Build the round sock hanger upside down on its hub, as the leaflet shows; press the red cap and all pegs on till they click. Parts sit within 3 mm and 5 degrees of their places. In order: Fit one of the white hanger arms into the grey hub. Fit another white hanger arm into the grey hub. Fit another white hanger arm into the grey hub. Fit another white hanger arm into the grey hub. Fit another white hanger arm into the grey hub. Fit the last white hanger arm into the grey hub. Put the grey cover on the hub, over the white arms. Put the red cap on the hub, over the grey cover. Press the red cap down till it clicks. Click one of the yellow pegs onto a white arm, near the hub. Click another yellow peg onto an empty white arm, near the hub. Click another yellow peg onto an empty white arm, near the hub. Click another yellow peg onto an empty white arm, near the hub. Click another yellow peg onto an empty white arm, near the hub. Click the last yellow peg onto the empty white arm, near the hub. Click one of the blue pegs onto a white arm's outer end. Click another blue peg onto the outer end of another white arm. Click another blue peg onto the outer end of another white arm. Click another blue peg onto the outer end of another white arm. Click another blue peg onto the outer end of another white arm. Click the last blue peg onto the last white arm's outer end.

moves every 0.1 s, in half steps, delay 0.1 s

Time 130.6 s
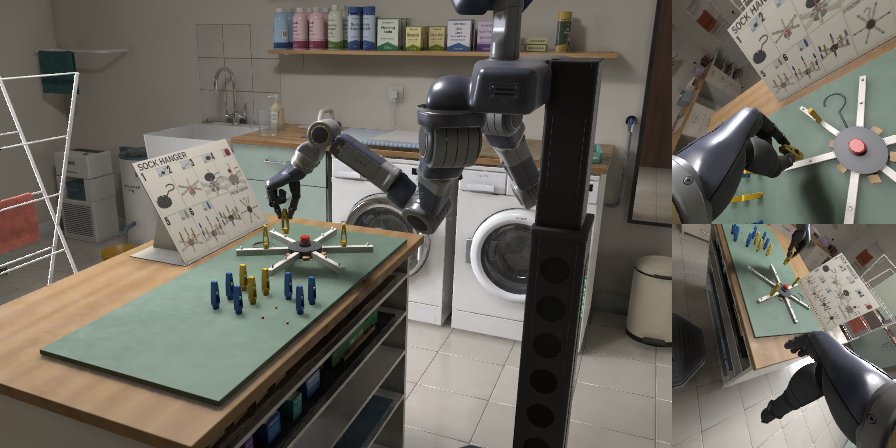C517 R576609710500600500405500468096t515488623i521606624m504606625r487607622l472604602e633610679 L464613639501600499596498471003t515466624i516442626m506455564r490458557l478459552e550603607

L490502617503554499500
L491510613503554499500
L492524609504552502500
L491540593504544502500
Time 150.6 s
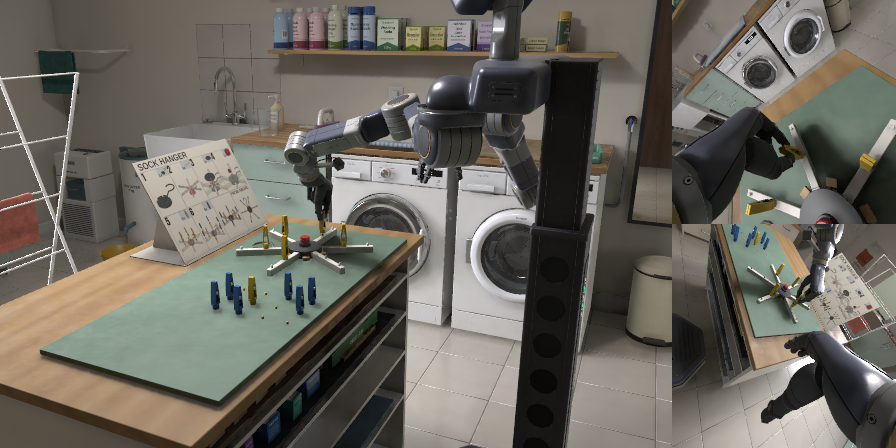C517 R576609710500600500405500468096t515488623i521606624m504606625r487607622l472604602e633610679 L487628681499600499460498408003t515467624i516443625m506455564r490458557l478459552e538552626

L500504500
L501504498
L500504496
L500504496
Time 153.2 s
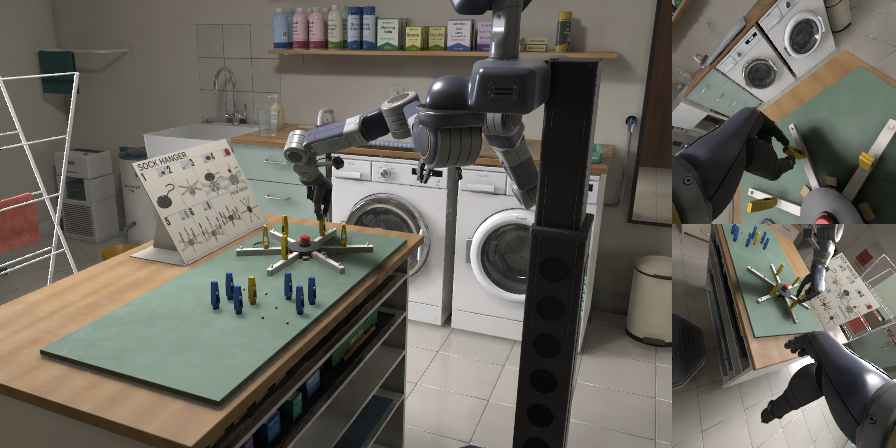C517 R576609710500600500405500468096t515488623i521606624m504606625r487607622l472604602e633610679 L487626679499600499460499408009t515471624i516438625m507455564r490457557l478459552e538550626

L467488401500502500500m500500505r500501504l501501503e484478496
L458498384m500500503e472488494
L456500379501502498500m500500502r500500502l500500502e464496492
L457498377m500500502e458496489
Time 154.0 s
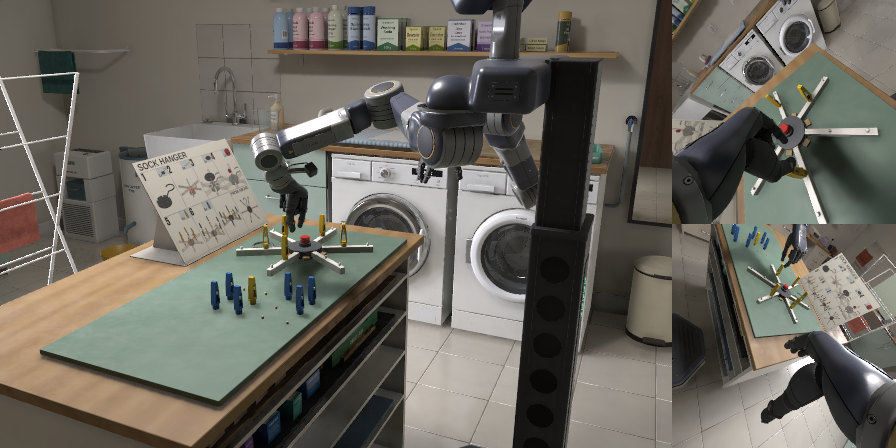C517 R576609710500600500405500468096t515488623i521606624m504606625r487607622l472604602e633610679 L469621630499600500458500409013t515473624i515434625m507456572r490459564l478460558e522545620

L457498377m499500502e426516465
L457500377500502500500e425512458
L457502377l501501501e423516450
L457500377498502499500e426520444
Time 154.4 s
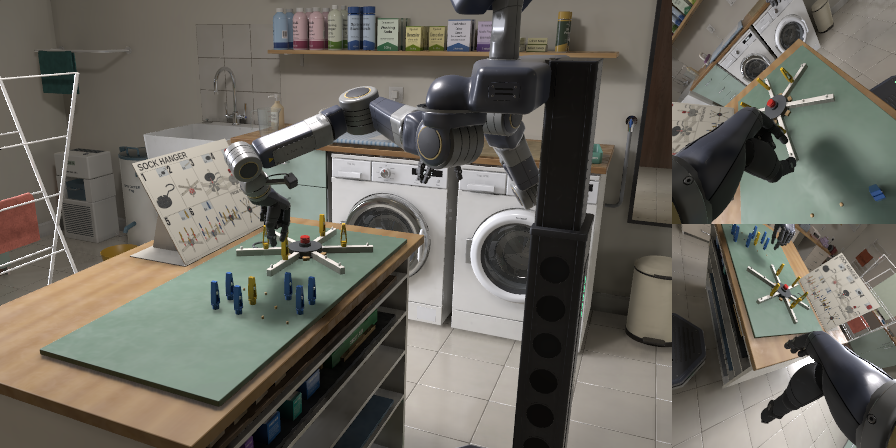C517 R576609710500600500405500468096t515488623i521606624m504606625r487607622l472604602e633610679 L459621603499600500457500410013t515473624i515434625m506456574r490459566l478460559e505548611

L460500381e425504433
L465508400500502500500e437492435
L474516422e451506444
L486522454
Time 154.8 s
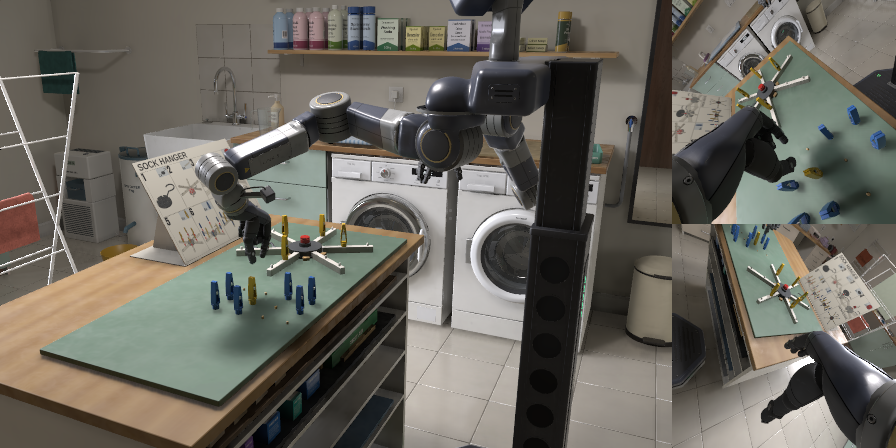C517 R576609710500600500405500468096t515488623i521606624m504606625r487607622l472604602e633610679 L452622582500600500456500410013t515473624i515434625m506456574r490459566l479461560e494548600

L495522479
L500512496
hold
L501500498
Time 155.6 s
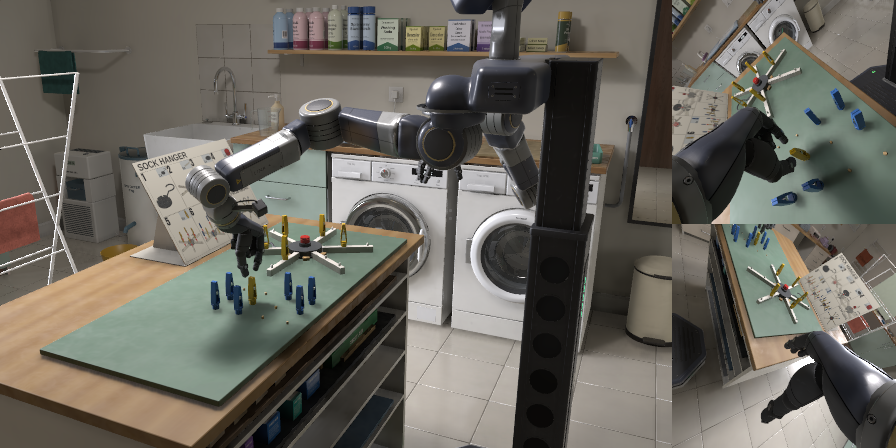C517 R576608710500600500405500468096t515488623i521606624m504606625r487607622l472604602e633610679 L449626575500600500456500410013t515473624i515434625m506456574r490459566l479461560e490551596

L503516499
L501528498
L501534498t500497500i500504500
L501530498t500496500i500505500
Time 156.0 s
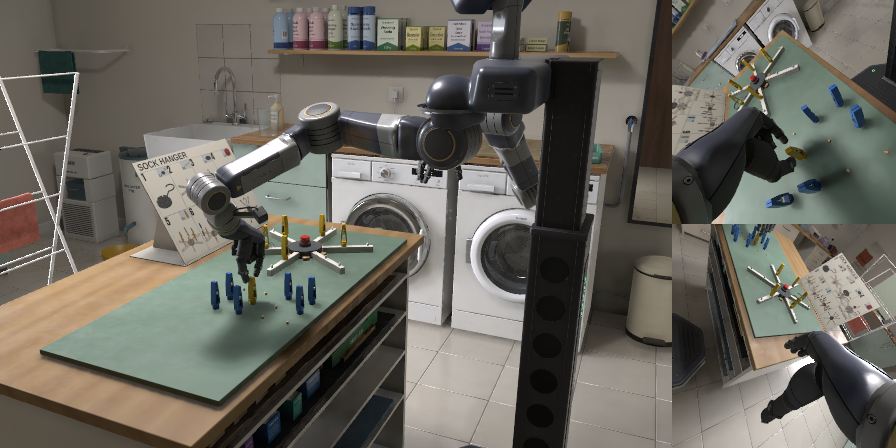C517 R576609710500600500405500468096t515488623i521606624m504606625r487607622l472604602e633610679 L449631575500600500456500410013t515473624i515434625m506456574r490459566l479461560e490553595

L501520498i500505500
Lt500497500i500505500
L501502498t500497500i500505500
Lt500497500i500505500
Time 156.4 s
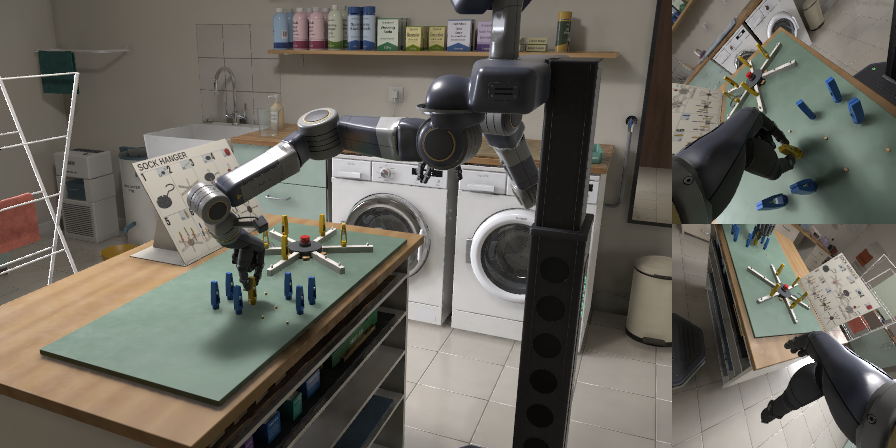C517 R576609710500600500405500468096t515488623i521606624m504606625r487607622l472604602e633610679 L449635575500600500456500410006t515469624i516440626m506456574r490459566l479461560e489556595

Lt500497500
Li501504499
Lt501494498i502508497m500500498r500500498l500500498
L504498497t501490497i502511496m501500497r500500497l501500497
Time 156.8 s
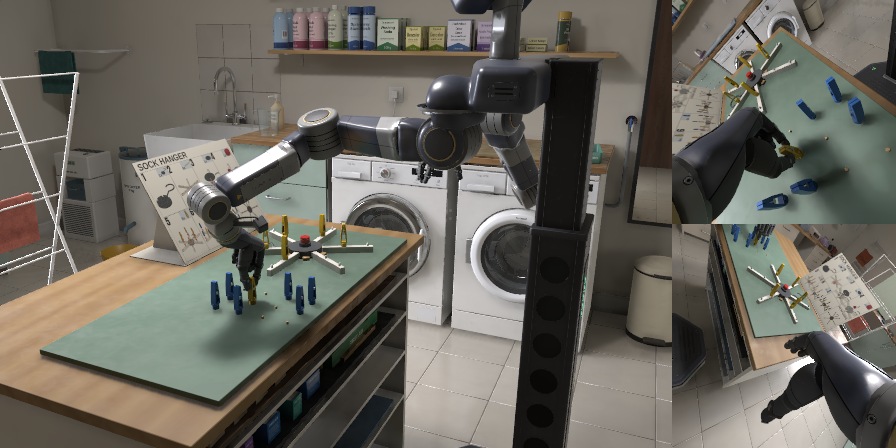C517 R576609710500600500405500468096t515488623i521606624m504606625r487607622l472604602e633610679 L449635575500600500456500410004t515468624i516442626m506456574r490459566l479461560e489556595

L503486499t501491497i501509497
L504470502500498500500m500500497r500500497l501499497e503476506
L514446516500488500500m500500497r500500497e517458523
L529428534500478500500t501492498m500500497l500500498e536442542
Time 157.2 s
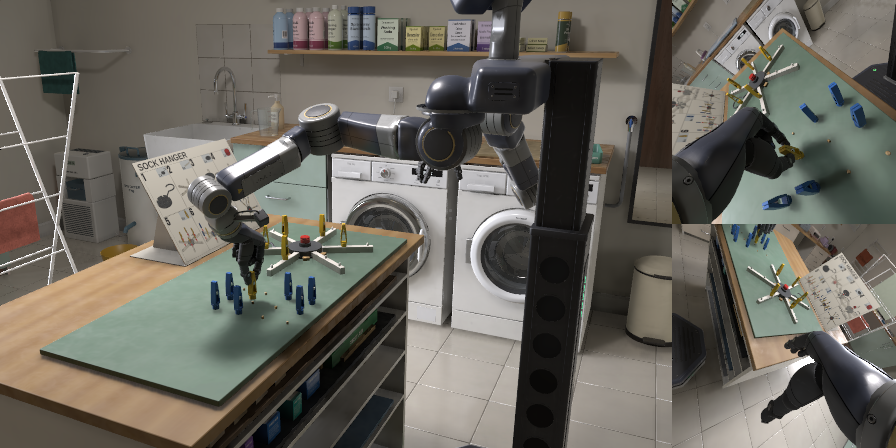C517 R576609710500600500405500468096t515488623i521606624m504606625r487607622l472604602e633610679 L450630576500600500457500410003t515467624i516443626m506456570r490459562l479460556e490554596

L548430559499464502500t501493498m500500497r500500497l500500498e565436564
L561446580497450501500i501508497m500500497l500500498e591440576
L571470592498444499500m500500497r500499497l500499498e612450578
L573488596500442500500i501507498m500500497e626456570
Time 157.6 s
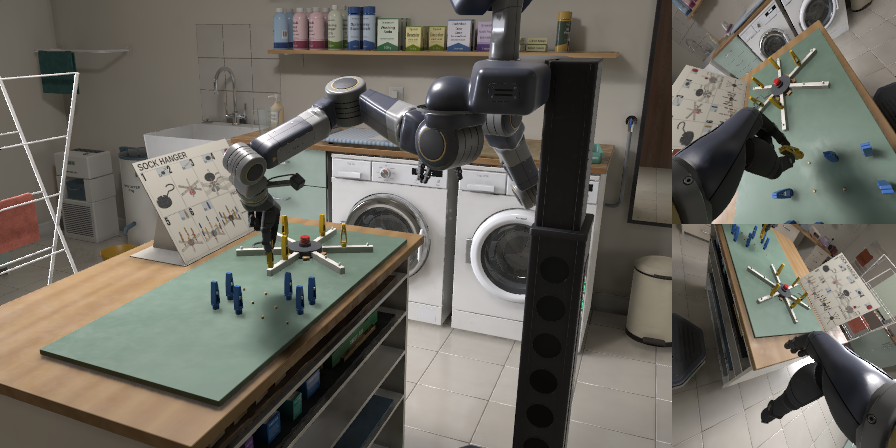C517 R576609710500600500405500468096t515488623i521606624m504606625r487607622l472604602e633610679 L461617591499600498487498401003t515467624i516443625m506456567r490460559l479460553e504541609

L574498594498440499500m500499498l500499499e645484564
L572502591498440499500r500499499l500499499e671530562
L567508586499446502500e679560543
L560514578500452500500e667564519
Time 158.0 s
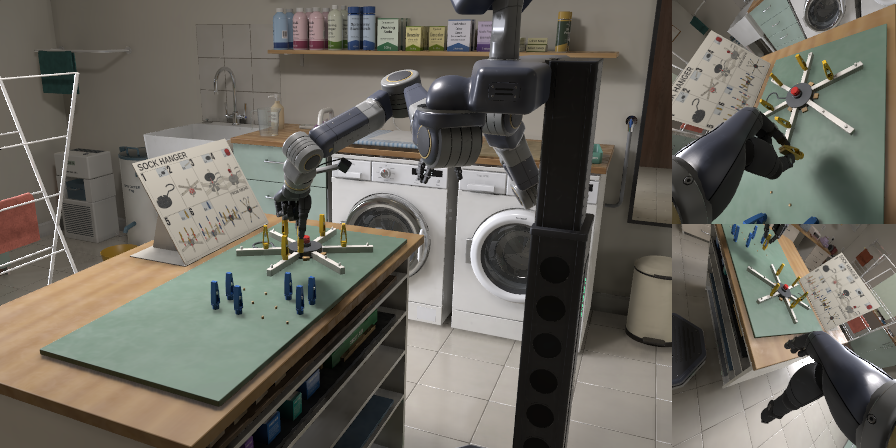C517 R576609710500600500405500468096t515488623i521606624m504606625r487607622l472604602e633610679 L478617615500600497536497407003t515467624i516443626m507455564r490458557l478459552e546542626

L543514555500464500500e618540500
L524508531500480500500
L510504512500492500500
hold
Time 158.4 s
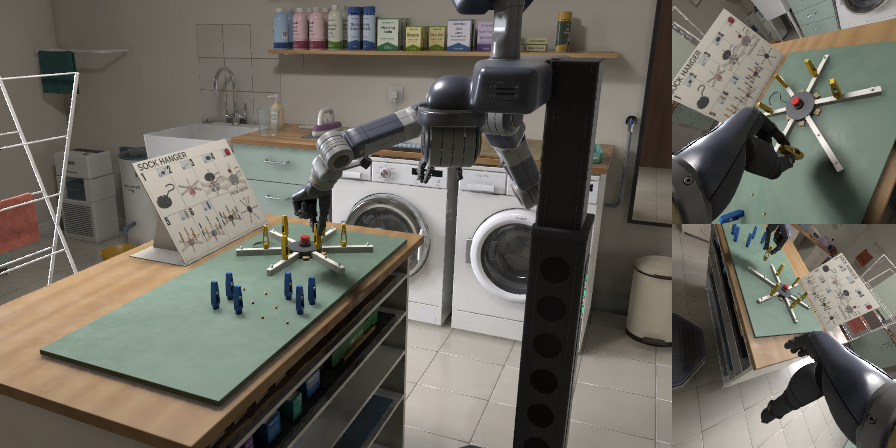C517 R576609710500600500405500468096t515488623i521606624m504606625r487607622l472604602e633610679 L485619623500600496553497415004t515467624i516443626m507455564r490458557l478459552e563547625

hold
hold
hold
hold
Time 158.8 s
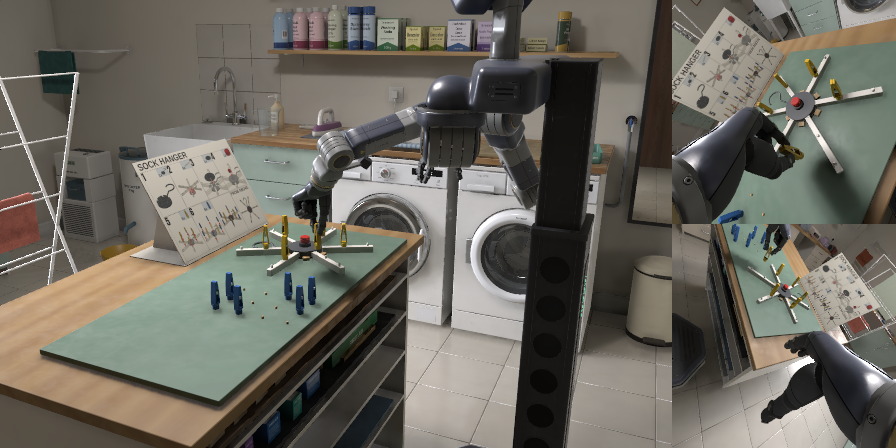C517 R576609710500600500405500468096t515488623i521606624m504606625r487607622l472604602e633610679 L485619623500600496553497415004t515467624i516443626m507455564r490458557l478459552e564547625

Le506512501
Le511530501
Le511544501
Le512540499
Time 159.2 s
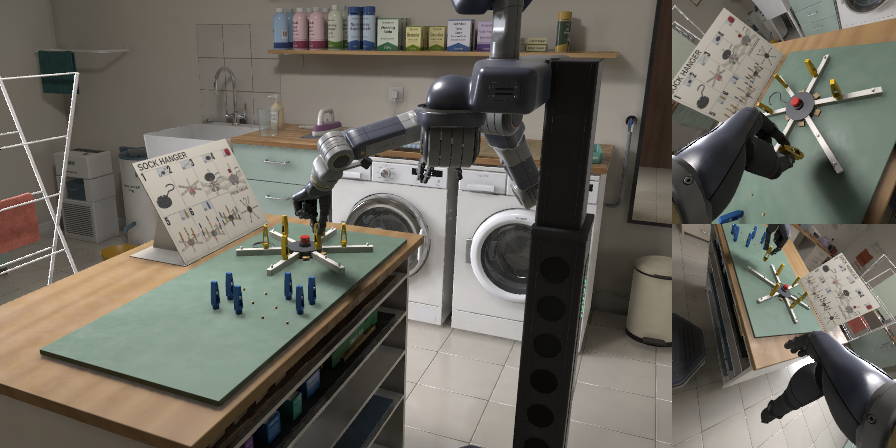C517 R576609710500600500405500468096t515488623i521606624m504606625r487607622l472604602e633610679 L485619623500600496553497415004t515467624i516443626m507455564r490458557l478459552e564550625

hold
hold
hold
B500496500
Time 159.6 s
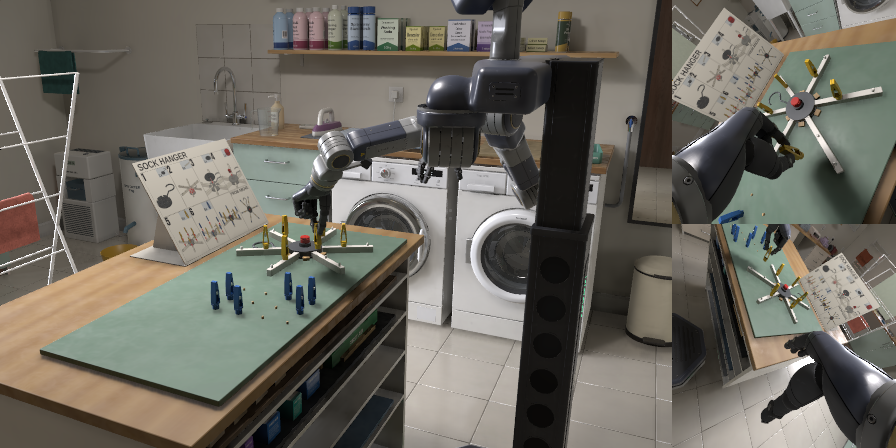C517 R576609710500600500405500468096t515488623i521606624m504606625r487607622l472604602e633610679 L485619623500600496553497415004t515467624i516443626m507455564r490458557l478459552e566555625

B501486500
B502474500
L505498507500500500500 B502469500
B502474500
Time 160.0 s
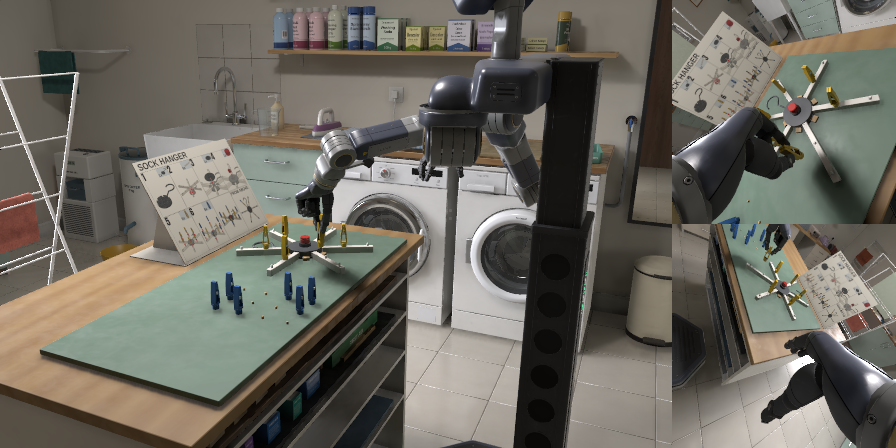C517 R578608716500600500405500468096t515488623i521606624m504606625r487607622l472604602e635610685 L487619629501600497553497415004t515467624i516443626m507455564r490458557l478459552e568555631

L503500499 B501487500
hold
L493500478
hold
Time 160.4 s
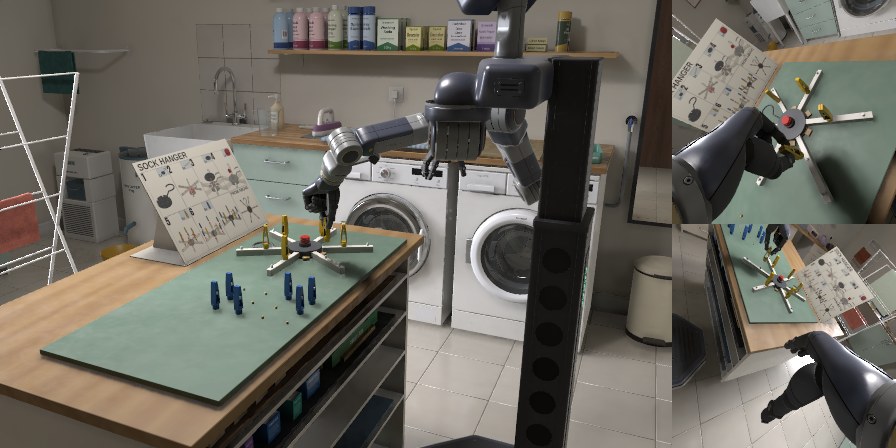C517 R581609722500600500405499468096t515488623i521606624m504606625r487607622l472604602e638610691 L490619635500600497553497415004t515467624i516443626m507455564r490458557l478459552e570555637

hold
hold
hold
hold
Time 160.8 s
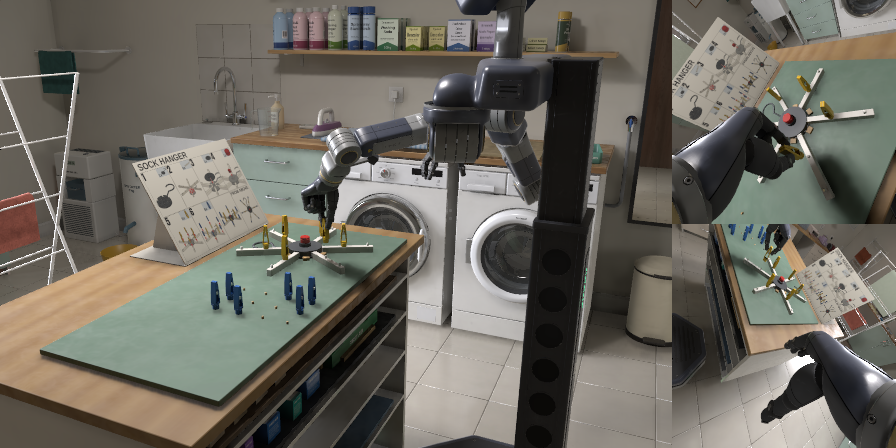C517 R581609722500600500405499468096t515488623i521606624m504606625r487607622l472604602e638610691 L490619635501600497553497415004t515467624i516443626m507455564r490458557l478459552e570555637

hold
hold
L500500496504498502500
L500504496506496501500
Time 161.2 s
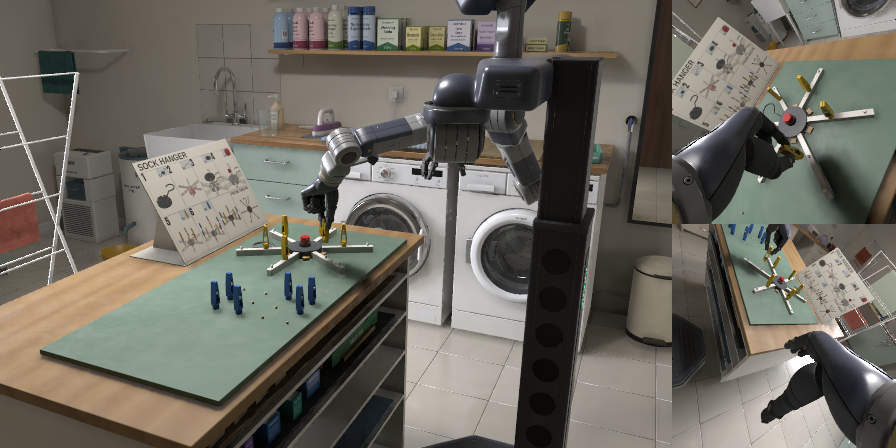C517 R581608721500600500405500468096t515488623i521606624m504606625r487607622l472604602e638610691 L489619635500600497553497415004t515467624i516443626m507455564r490458557l478459552e570555637

L500520496506496501500
L500534496
L500534496
L499524497
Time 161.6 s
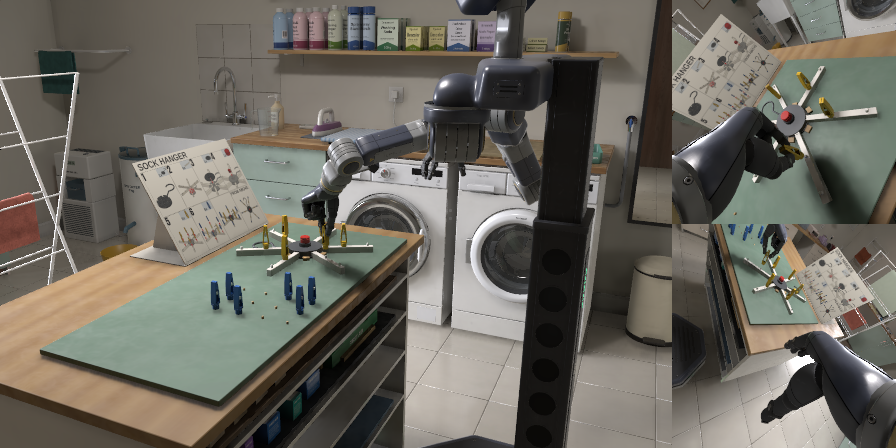C517 R581609721500600500405500468096t515488623i521606624m504606625r487607622l472604602e638610691 L489625635500600500555500416004t515467624i516443626m507455564r490458557l478459552e570558637

L501512498
hold
hold
hold
hold
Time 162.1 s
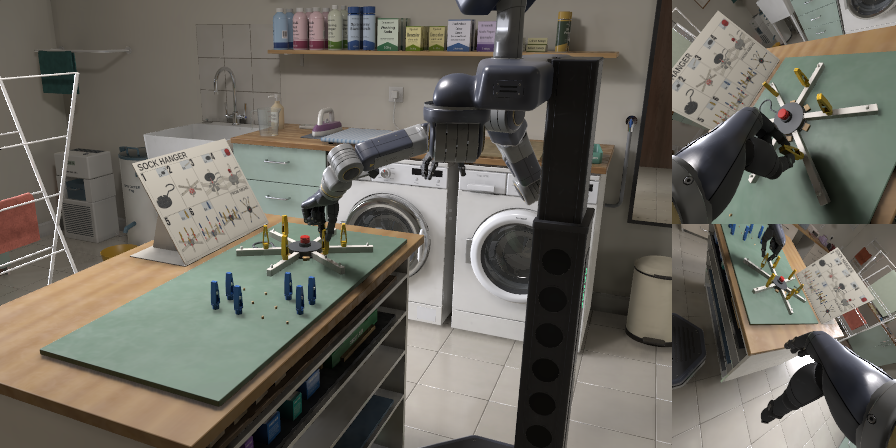C517 R581609721500600500405500468096t515488623i521606624m504606625r487607622l472604602e638610691 L489627635500600500555500416004t515467624i516443626m507455564r490458557l478459552e570560637

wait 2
L503500499
L503502499500498500500
L503504499
L501504498
L499504497
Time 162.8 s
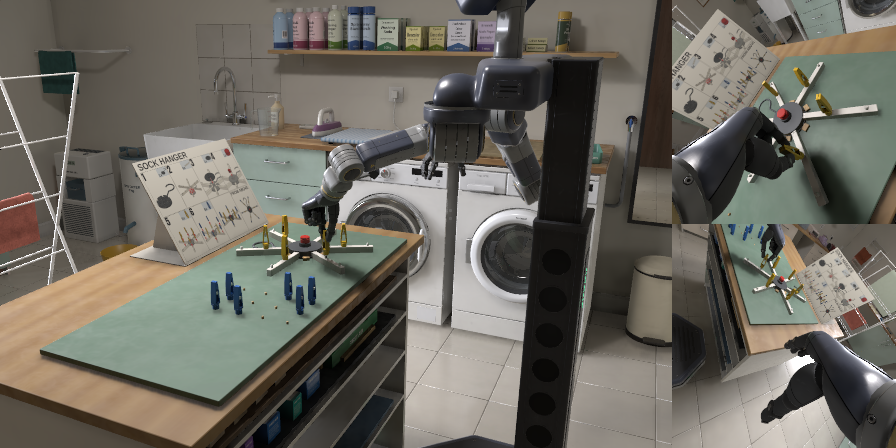C517 R581609721500600500405500468096t515488623i521606624m504606625r487607622l472604602e638610691 L490628635500600500556500417004t515467624i516443626m507455564r490458557l478459552e570560637

L497504496
L499506497e499496502
L501506498
hold
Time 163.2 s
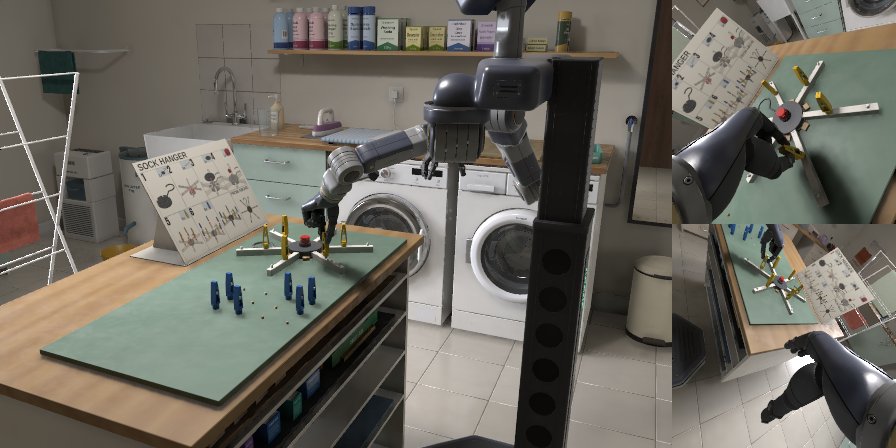C517 R581609721500600500405500468096t515488623i521606624m504606625r487607622l472604602e638610691 L489629635500600500556500417003t515467624i516443626m507455564r490458557l478459552e570560637

hold
L502510496t502491498i502509497
L502516496t502488497i502512496r500499500
L502522496i502513495m500500499r500499499
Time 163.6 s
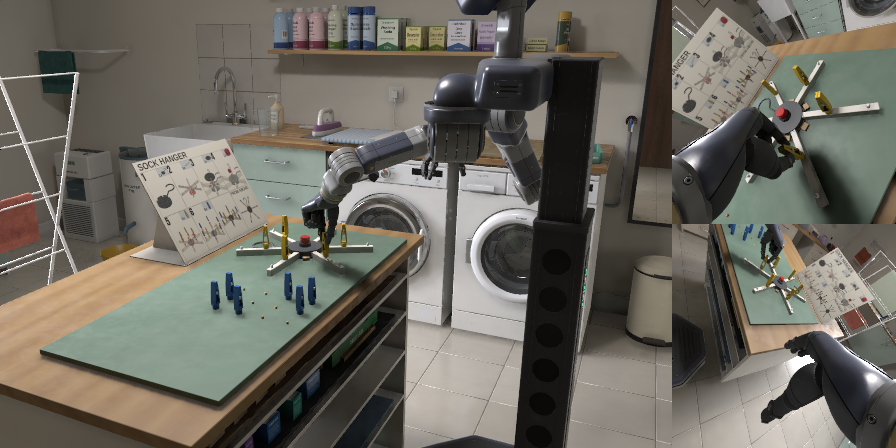C517 R581609721500600500405500468096t515488623i521606624m504606625r487607622l472604602e638610691 L489630635499600501556501417003t515467624i516443626m507455564r490458557l478459552e570561637

L502526496
L502522496
hold
L502508496
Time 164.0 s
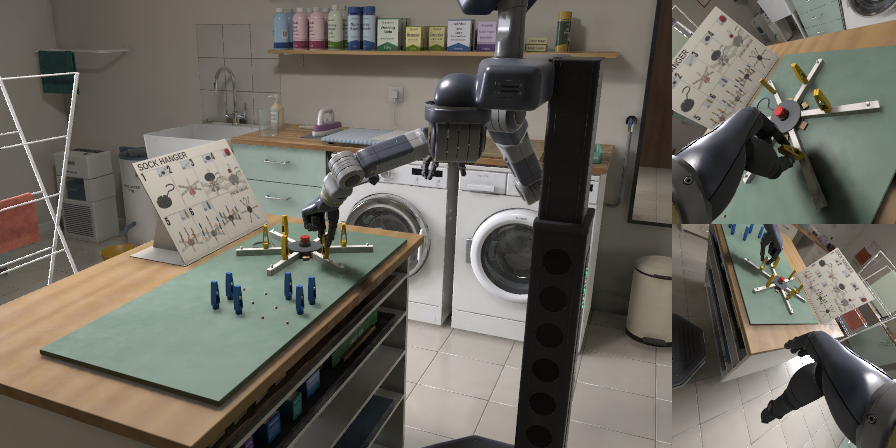C517 R581609721499600500405499468096t515488623i521606624m504606625r487607622l472604602e638610691 L489631635499600501556501417003t515467624i516444625m507455564r490457556l478459552e570562636

L502502496
L500502496
L502502496
L502502496
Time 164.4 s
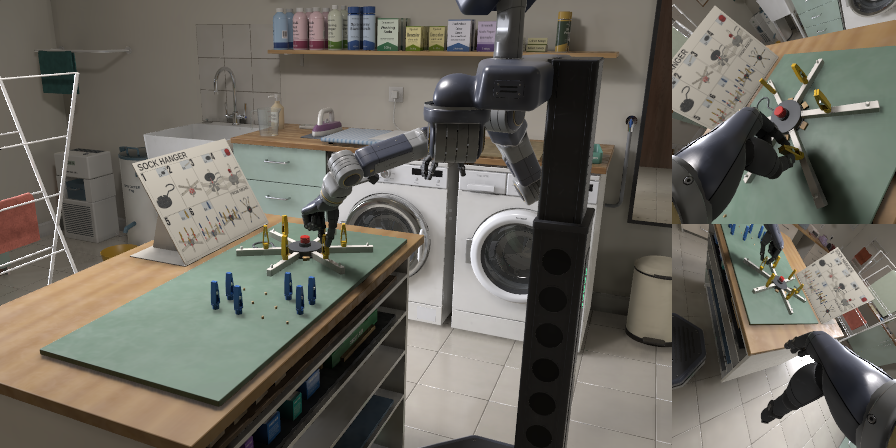C517 R581609721500600500405500468096t515488623i521606624m504606625r487607622l472604602e638610691 L489631635500600500556500417003t515467624i516444625m507455564r490457556l478459552e570562636

hold
Lt501490498i502510497m500500499
L502504496t500497499i500503499m500500499
Lt500501500i500499500m500500501
Lt500502500i499498500m500500501
L499500497t501500500i500501500
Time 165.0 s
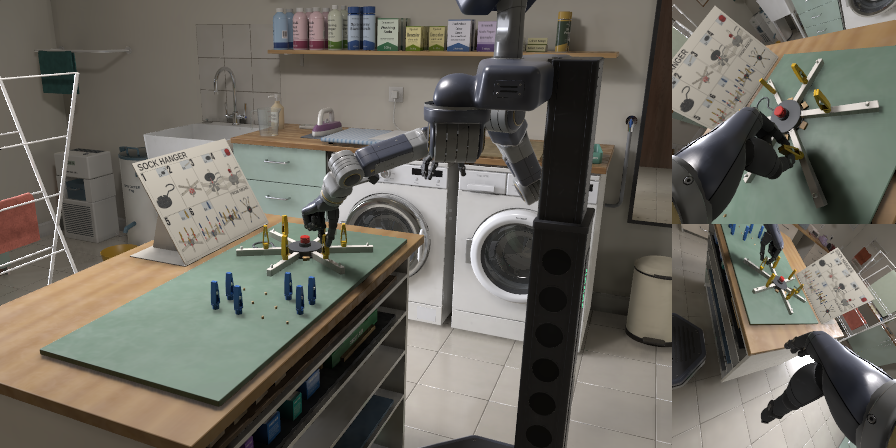C517 R581609721500600500405500468096t515488623i521606624m504606625r487607622l472604602e638610691 L489631635500600500556500417005t515468624i516442626m507455564r490457556l478459552e570562636

L498486495500502500500t500501500i500500499
L498470487500506500500t500506500i499493500m500500501r500500501l500500501e491484504
L489448465500518500500i499491499m500499503r500501502e457480509
L478434439500532500500t500503500i499492500m500501506r500502506l501502505e416488509
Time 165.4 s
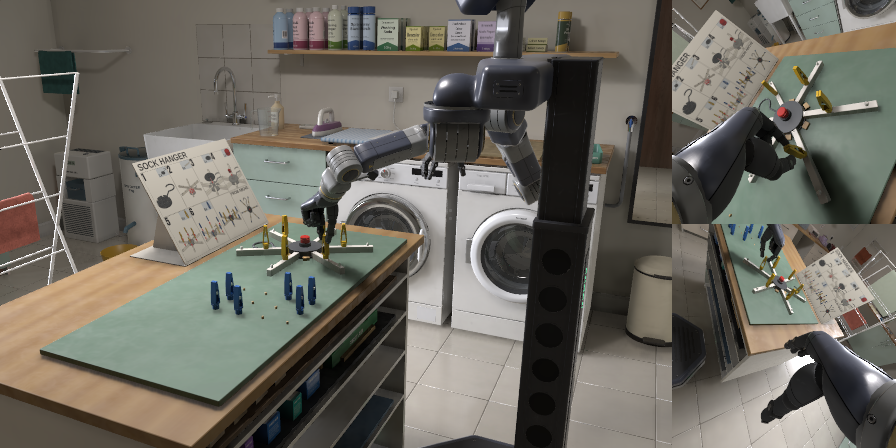C517 R581609721500600500405500468096t515488623i521606624m504606625r487607622l472604602e638610691 L489627633500600500552500415011t515472624i515438625m507455564r490457557l478459552e569561637

L468446412501548498500i500497500m500501504r500501504l500501504e367504503
L460468392501558498500m500503505l500501502e329502485
L457486382501564498500t500499500m500501504r500500502l500500502e318474466
L455496381501566498500e324454442
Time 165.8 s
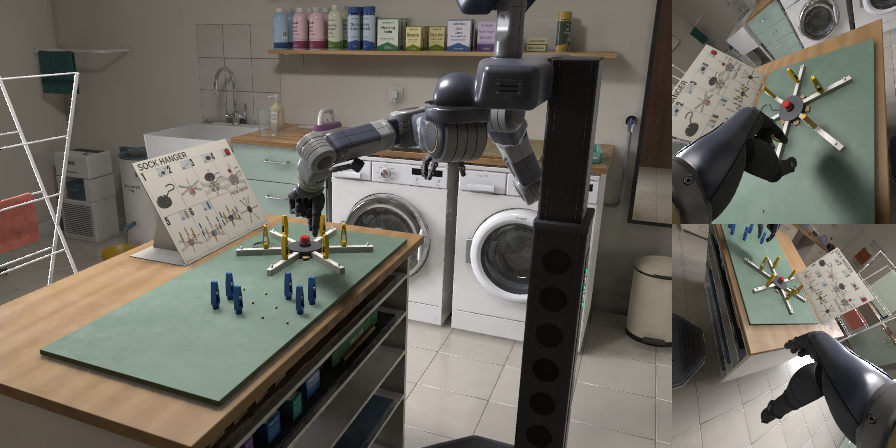C517 R581609721500600500405500468096t515488623i521606624m504606625r487607622l472604602e638610691 L480617610500600500511500401013t515473624i515433625m507457571r490459562l478460556e532557635

Re501498498 L457504382500566500500m499500502r500500502e346452424
L459512385500562500500m499500502r500500502l500500502e371456415
L466530402500552500500r500500502e402470420
L473542427500540500500e429480430
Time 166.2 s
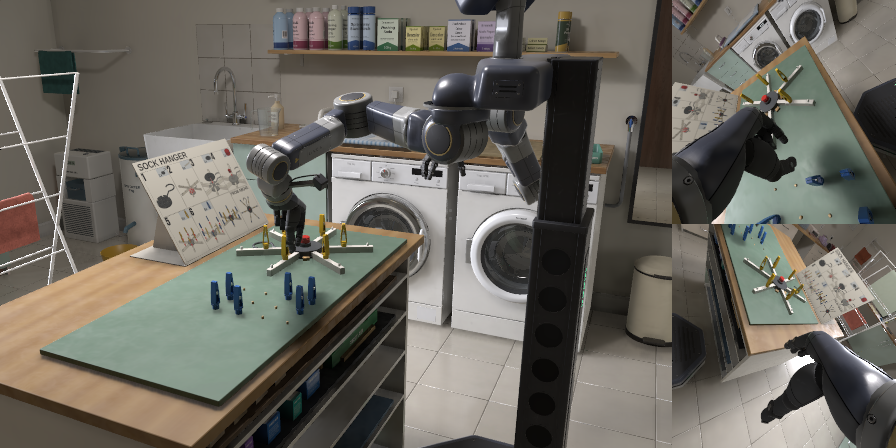C517 R581609721500600500405500468096t515488623i521606624m504606625r487607622l472604602e638610691 L472619589500600501470500404013t515473624i515433625m506457574r490459564l478460558e508550622

L484538458500524500500r500501501l501500501e458494455
L494524481497510501500r500501501e482500479
L501512494497504501500l501501501e497496496
Le500500500
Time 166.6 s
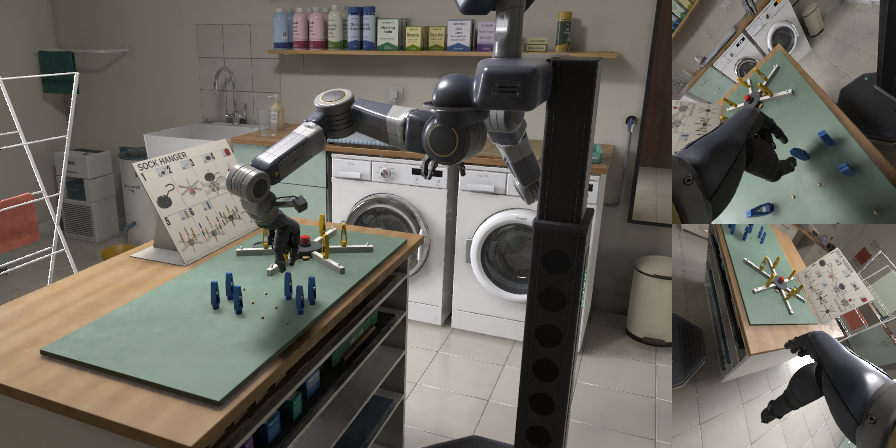C517 R581608721500600500405500468096t515488623i521606624m504606625r487607622l472604602e638610691 L469626581500600500456500410013t515473624i515433625m506457574r490460566l479460559e498548611

hold
hold
hold
L501506498
L501516498
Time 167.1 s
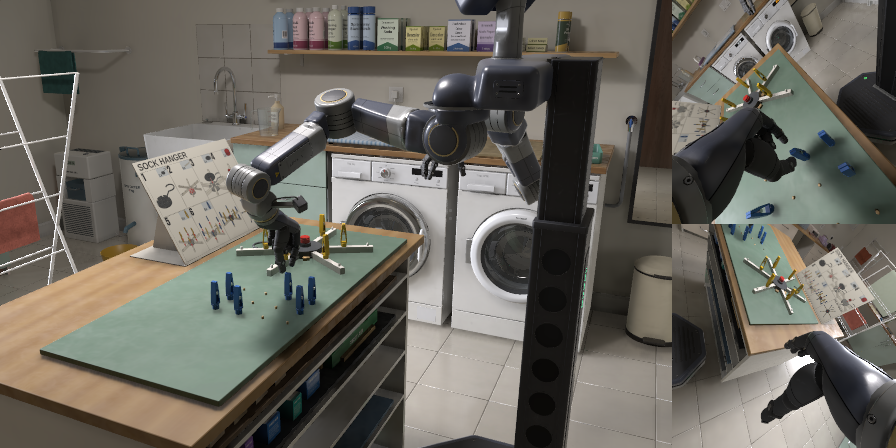C517 R581609721500600500405500468096t515488623i521606624m504606625r487607622l472604602e638610691 L469626581500600500455500411013t515473624i515433625m506457574r490460566l479461560e498548611

L501528498
L503536499t500496500i500504500
L503530499t500495500
L501520498i500505500
